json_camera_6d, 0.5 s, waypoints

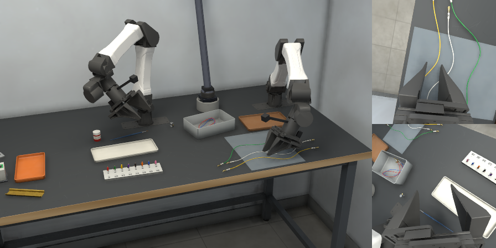R -159 -45 1802, 65 75 12, -41 48 -77, 75. L 293 96 1745, -42 88 23, -31 -38 87, 31. Camera 1673, -2 -90 -43
{"right": {"position": [-0.159, -0.045, 1.802], "rotation": [0.641, -0.449, -0.622, -0.414, 0.480, -0.773], "gripper": 0.075}, "left": {"position": [0.293, 0.096, 1.745], "rotation": [-0.851, -0.297, -0.433, -0.313, -0.376, 0.872], "gripper": 0.031}}

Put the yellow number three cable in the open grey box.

{"right": {"position": [-0.159, -0.045, 1.802], "rotation": [0.641, -0.450, -0.622, -0.413, 0.481, -0.773], "gripper": 0.075}, "left": {"position": [0.293, 0.110, 1.752], "rotation": [-0.835, -0.319, -0.449, -0.318, -0.386, 0.866], "gripper": 0.031}}
